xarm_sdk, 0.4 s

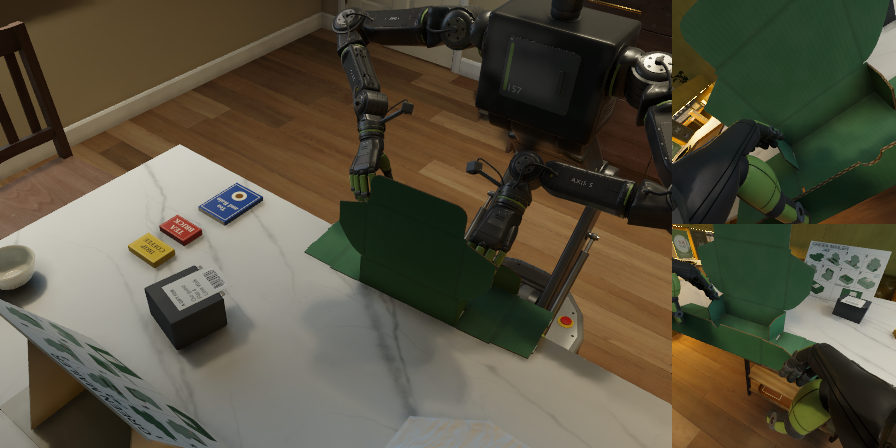R 372 -195 806, 3 51 -86, 99 13 11, 47, tips 14 16 124, 21 78 125, 4 78 126, -12 79 122, -28 80 109. L 474 91 819, 23 -2 -97, -97 -7 -23, 96, tips 15 10 123, 21 -104 125, 4 -99 126, -12 -104 122, -28 -102 103. Base. Camera 1386 457 1713, -61 -48 -64, -62 78 1
right.set_servo_cartesian([372.1, -195.2, 805.7, 172.9, -29.8, 100.8])
right.set_gripper_position(416)
right.move_thumb(14.5, 15.7, 124.2)
right.move_index(21.0, 77.6, 125.4)
right.move_middle(3.9, 77.8, 125.5)
right.move_ring(-12.3, 78.7, 121.7)
right.move_little(-27.5, 80.4, 109.0)
left.set_servo_cartesian([474.1, 91.2, 818.8, -166.6, -1.8, -86.5])
left.set_gripper_position(850)
left.move_thumb(14.5, 9.5, 123.4)
left.move_index(21.0, -103.6, 124.9)
left.move_middle(3.6, -99.5, 126.3)
left.move_ring(-12.4, -104.4, 122.0)
left.move_little(-28.1, -102.4, 103.2)
base.move(0.0, 0.0, 0.0)

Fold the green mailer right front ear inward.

right.set_servo_cartesian([374.6, -180.0, 796.0, 172.9, -30.0, 100.8])
right.move_thumb(14.6, 15.5, 124.2)
right.move_index(21.2, 77.6, 125.5)
right.move_middle(4.0, 78.3, 125.1)
right.move_little(-27.5, 79.9, 109.0)
left.set_servo_cartesian([473.1, 91.0, 802.4, -170.2, -2.0, -87.0])
left.set_gripper_position(830)
left.move_thumb(15.5, 6.1, 123.3)
left.move_index(20.9, -103.5, 124.9)
left.move_middle(6.7, -101.0, 127.1)
left.move_ring(-12.4, -104.5, 122.0)
